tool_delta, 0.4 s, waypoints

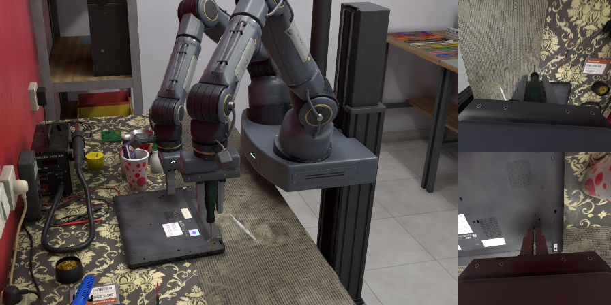R -154 699 1320, 0 100 0, -25 0 97, 4. L -33 553 964, 0 100 0, -97 0 -24, 26. Base. Camera 747, 0 41 91, 100 -1 0

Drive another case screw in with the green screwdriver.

R511489476497498471503 L500500500500500500474 B500500500
